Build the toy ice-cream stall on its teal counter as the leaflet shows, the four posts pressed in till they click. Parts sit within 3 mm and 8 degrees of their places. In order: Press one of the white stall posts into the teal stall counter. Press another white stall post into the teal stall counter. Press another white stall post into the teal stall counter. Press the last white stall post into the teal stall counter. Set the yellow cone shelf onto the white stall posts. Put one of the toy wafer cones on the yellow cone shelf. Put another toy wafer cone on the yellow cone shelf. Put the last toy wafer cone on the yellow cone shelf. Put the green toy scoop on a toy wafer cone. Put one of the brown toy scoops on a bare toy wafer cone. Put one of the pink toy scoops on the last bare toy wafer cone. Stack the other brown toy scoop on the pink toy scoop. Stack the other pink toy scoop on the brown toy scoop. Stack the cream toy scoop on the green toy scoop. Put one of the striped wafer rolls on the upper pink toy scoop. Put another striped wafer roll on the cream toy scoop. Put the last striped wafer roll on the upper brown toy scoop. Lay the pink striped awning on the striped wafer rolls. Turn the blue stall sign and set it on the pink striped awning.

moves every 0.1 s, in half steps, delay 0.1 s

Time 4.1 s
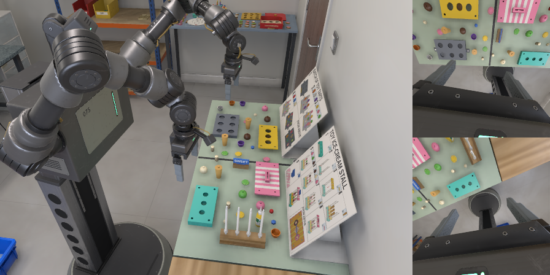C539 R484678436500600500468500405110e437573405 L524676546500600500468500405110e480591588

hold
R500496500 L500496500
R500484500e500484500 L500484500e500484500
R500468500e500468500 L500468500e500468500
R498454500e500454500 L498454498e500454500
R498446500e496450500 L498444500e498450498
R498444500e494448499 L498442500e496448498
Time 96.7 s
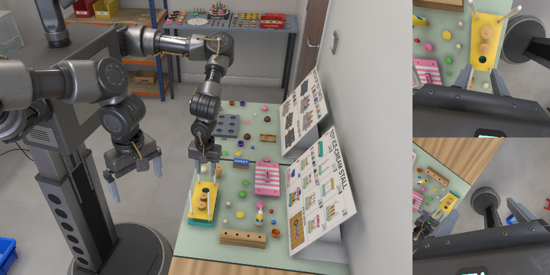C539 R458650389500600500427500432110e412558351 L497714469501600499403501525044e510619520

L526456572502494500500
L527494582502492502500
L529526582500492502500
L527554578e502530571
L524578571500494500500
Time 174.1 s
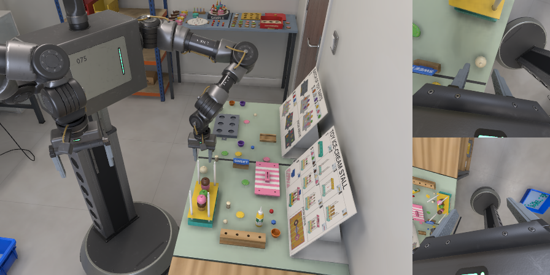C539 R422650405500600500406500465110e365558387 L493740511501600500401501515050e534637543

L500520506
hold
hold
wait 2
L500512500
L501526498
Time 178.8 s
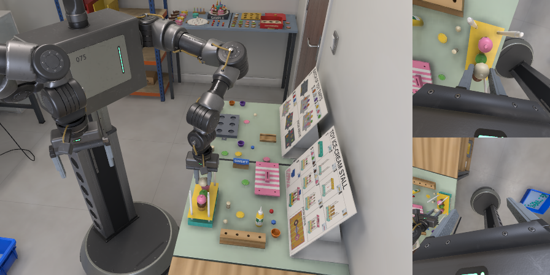C539 R422650405500600500406500465110e366557387 L495723461500600500401500515033e521622507

hold
hold
hold
L500508500
L499518498
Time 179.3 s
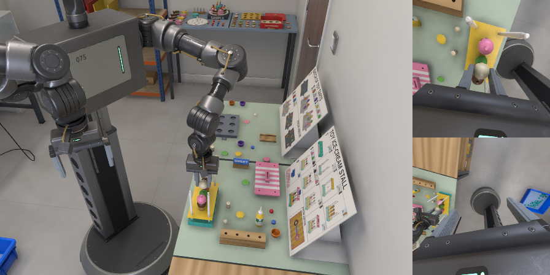C539 R422650405500600500406500465110e366557387 L495725461500600500401500515033e521625507

L500524500
L500526500
L500522500
L498518501
L500514500
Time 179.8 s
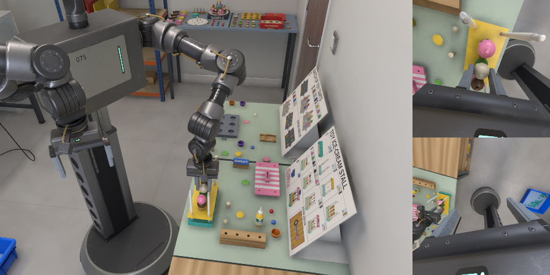C539 R422650405500600500406500465110e366557387 L495730461500600500401500515033e520629506

L500512500
L500508500
hold
hold
hold
L500500500502500499513
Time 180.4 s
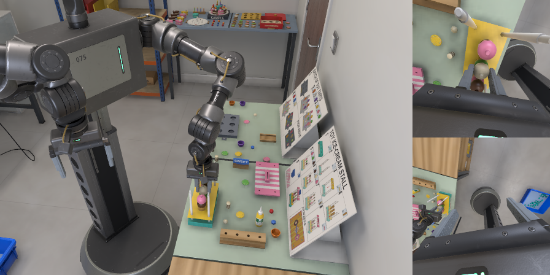C539 R422650405500600500406500465110e366557387 L495733461500600500401500515033e519631506

hold
hold
hold
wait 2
L501486502
L500464500
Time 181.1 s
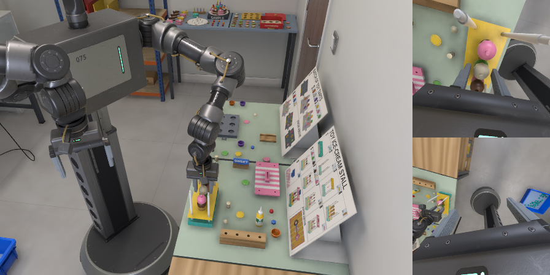C539 R422650405500600500406500465110e366557387 L495733461500600501401500515046e519631505

L500438506
L501416516e519438517
L504406536e528428534
Re500500500 L507406560e534428553
L506424581e538440568
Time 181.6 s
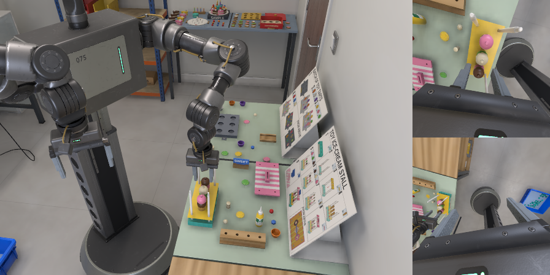C539 R421650405500600500406500465110e366558387 L495718464500600500401500515046e523619509

L510444593
L509482604
L510508609
L509534612
L508552610
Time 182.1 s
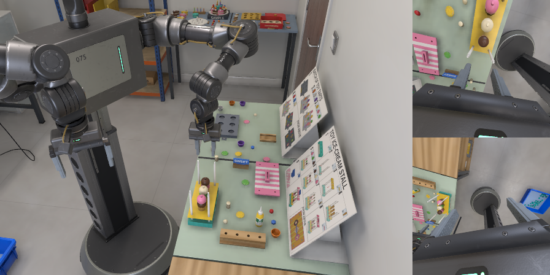C539 R422650405500600500406500465110e366557387 L497707487501600500401501515046e532611528

L510560607
L510562607
L509560606e510544601
L509562606e506542609
L509562604e498540611
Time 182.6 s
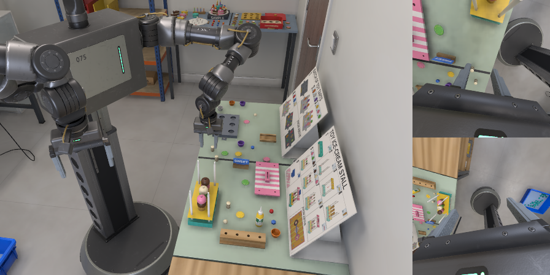C539 R422650405500600500406500465110e366557387 L500721513500600500401500515046e537623551

L509562606e490540619
L509560604e482536619
L510562601
L509558583e471532602
L506552557e474532576
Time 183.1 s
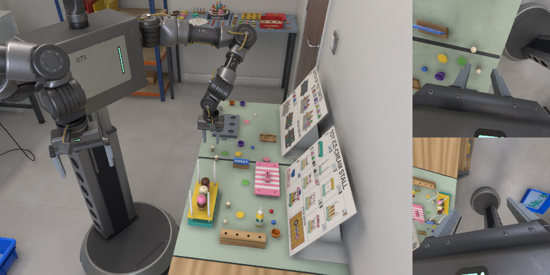C539 R422650405500600500406500465110e366557387 L502736538500600501401500515046e534632579

L502538529e482526538
L501520510e494510516
hold
hold
hold
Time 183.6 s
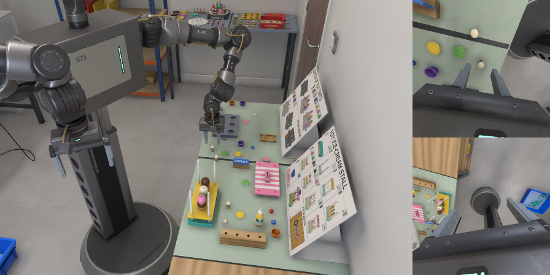C539 R422650405500600500406500465110e366557387 L503744546500600500401500515046e530637589

L500520500498502501486
L501540498
L501552498
L499546498
L500528500
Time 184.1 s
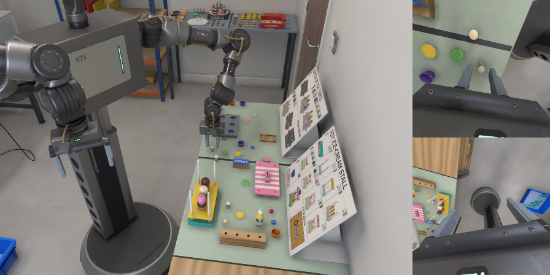C539 R422650405500600500406500465110e366557387 L503750546500600500401500516032e529641588

hold
L500500500
hold
hold
hold
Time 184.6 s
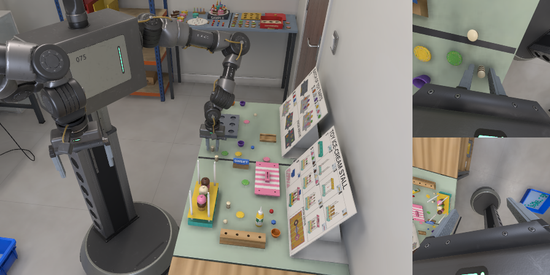C539 R422650405500600500406500465110e366557387 L503754546500600500401500516032e529643587

hold
L500500500500500500468
hold
hold
hold
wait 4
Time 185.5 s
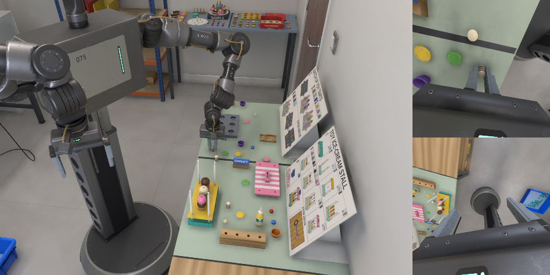C539 R422650405500600500406500465110e366557387 L503754546500600500401500516015e529643587

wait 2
L499488498
L499468496
L498446484
L496436466e519466472
L493430440
L492432419
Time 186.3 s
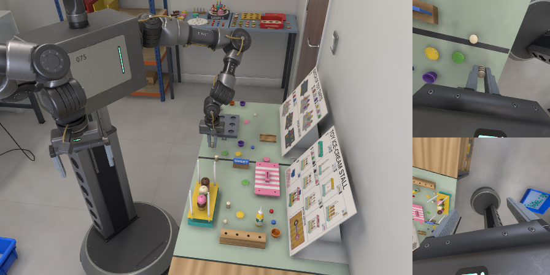C539 R422650405500600500406500465110e366557387 L503745543500600499401500516015e530639586

L490432407
L492434405
L490434407
L490432405
L490432405e505448393
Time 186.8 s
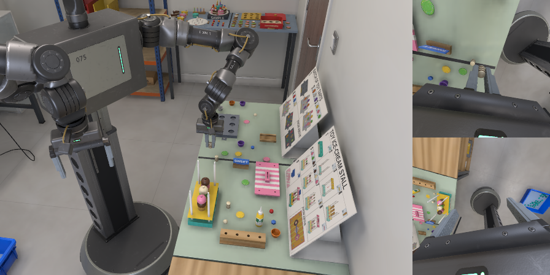C539 R422650405500600500406500465110e366557387 L501729522500600499401500516015e536631563

L489432403500498500500
L490434405
L490434405e488434408
L490438405e480426406
L490444405
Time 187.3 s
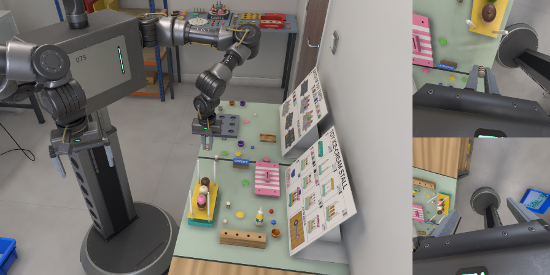C539 R422650405500600500406500465110e366557387 L498712498500600500401500515015e535618539

L488460399
L488486393
L489504387
L489516387
L490518391e453510416
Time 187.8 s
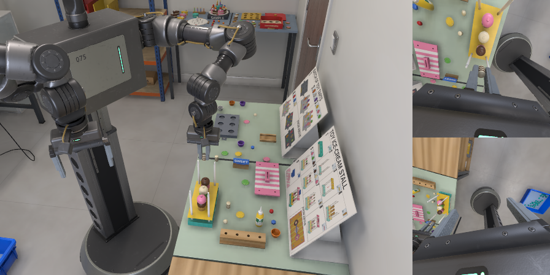C539 R421650405500600500406500465110e366557387 L495705473500600500401500515015e528610517

L490522399
L492532419
L494550450
L500560477
L502558493
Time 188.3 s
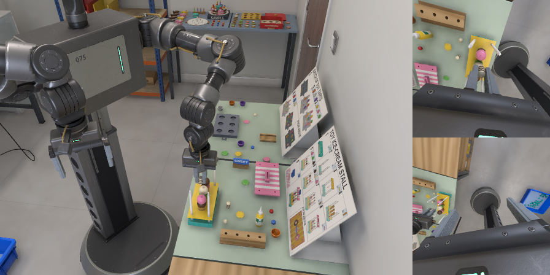C539 R421650405500600500406500465110e366557387 L493712451500600500401500515015e517616500

L502542499
L501522502
hold
hold
hold
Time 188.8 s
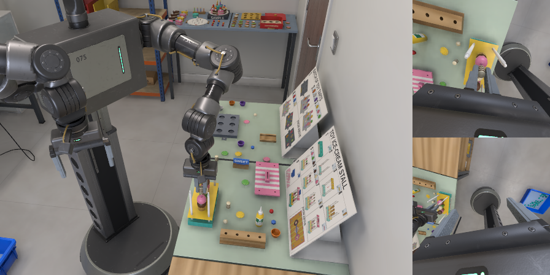C539 R422650405500600500406500465110e366557387 L493721450500600500401500515015e515622499

hold
hold
hold
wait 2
L500510500
L500520500
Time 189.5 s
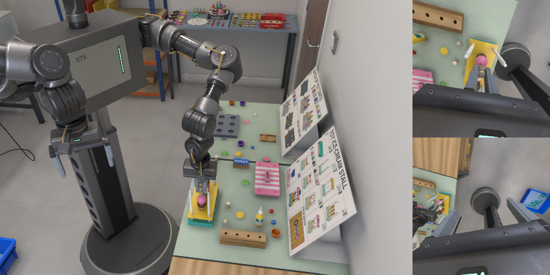C539 R421650405500600500406500465110e366557387 L493720450500600500401500515015e515622499

L500524500
L500518500
L500514500
L498512501
L498508501
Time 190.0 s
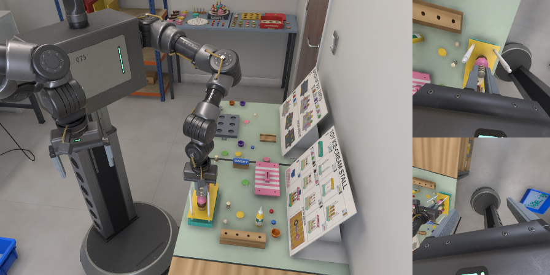C539 R422650405500600500406500465110e366557387 L493725450500600500401500515015e515625499

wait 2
L501500502500500500517
hold
L500500500
hold
L500500500
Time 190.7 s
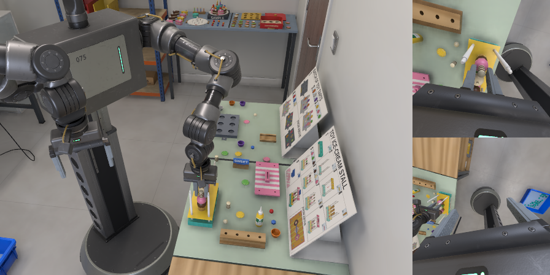C539 R422650405500600500406500465110e366557387 L493726450500600499401500515030e515626499

hold
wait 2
L500496500
L500476500
L500452500
L501428502
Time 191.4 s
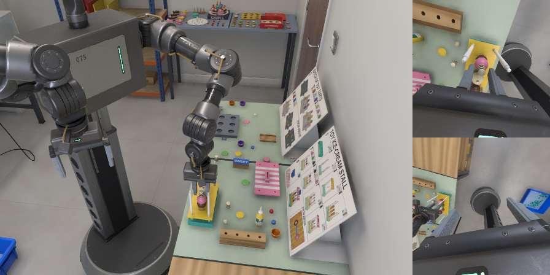C539 R422650405500600500406500465110e366557387 L493723450500600500401500515032e515625499

L501416510
L504428530
L510452556
L516474587
L522482606
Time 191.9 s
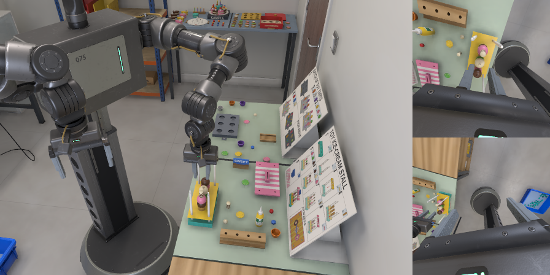C539 R421650405500600500406500465110e366557387 L494708457500600499401500515032e520615505

L523490618
L521498619e544490596
L518512615e537500593
L518530607
L518552599
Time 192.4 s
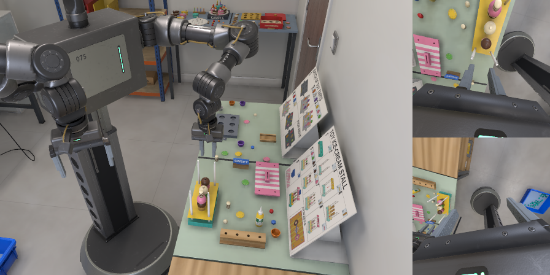C539 R422650405500600500406500465110e366557387 L500707485500600499401500515032e532612527

L517568597
L517574597
L517576595
L519576595
L516576593
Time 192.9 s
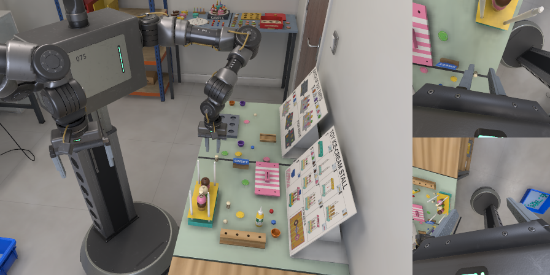C539 R422650405500600500406500465110e366557386 L504724509500600499401500515032e536624549

L515574591e492542588
L514574585
L512566563
L507552538
L502530516
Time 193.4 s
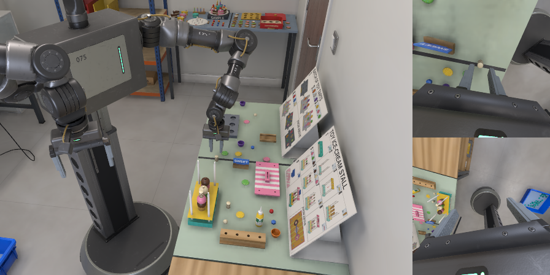C539 R422650405500600500406500465110e366557387 L508742528500600500401500515032e535635570

L501510504502502499500
hold
L499498498500500500500
hold
hold
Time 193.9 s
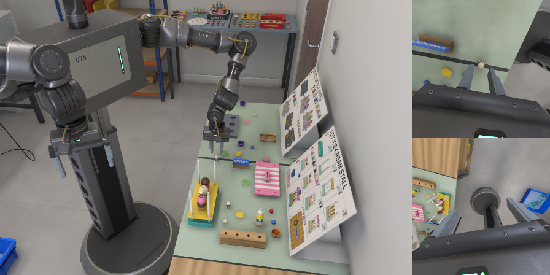C539 R421650405500600500406500465110e366557387 L508744529500600500401500515032e534637571

L500520500
L501542498
L499552498
L499546498
L500528500
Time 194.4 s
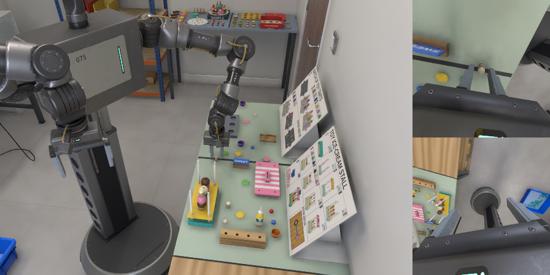C539 R422650405500600500406500465110e366557387 L508752529500600500401500515032e533641570

L500512500
hold
hold
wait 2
L501500502500500500468
hold
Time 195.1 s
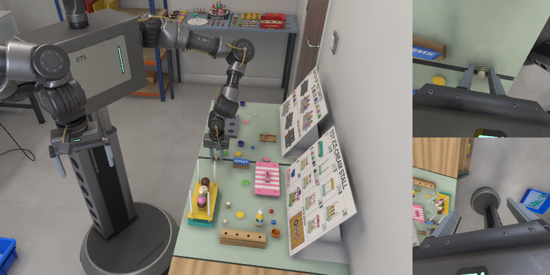C539 R422650405500600500406500465110e366557387 L508754529500600500401500515032e532644570

hold
hold
hold
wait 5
L499496498
L499478498e505482496
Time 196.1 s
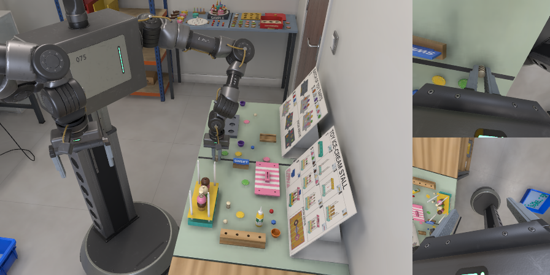C539 R422650405500600500406500465110e366557387 L508754529500600500401500515014e532644570

L498454492
L495432474
L491422453
L487418433
L486418421e514450419
